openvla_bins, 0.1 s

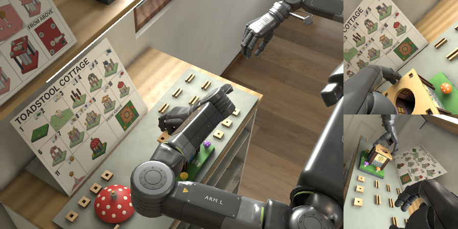R 275 -209 1461, -26 75 61, -80 18 -57, 32, tips 15 24 124, 24 71 125, 7 70 125, -10 41 66, -22 39 59. L 26 60 1289, -6 70 71, 84 42 -34, 96, tips 14 8 124, 24 -103 125, 6 -103 125, -10 -42 56, -22 -42 51. Base. Camera 2014, 0 -65 -76

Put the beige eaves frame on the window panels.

128 128 128 128 128 128 85 128 128 128 128 128 128 128 128 128 128 128 128 128 128 128 128 130 130 128 128 128 216 128 128 128 128 128 128 128 128 128 128 128 128 128 128 128 128 128 128
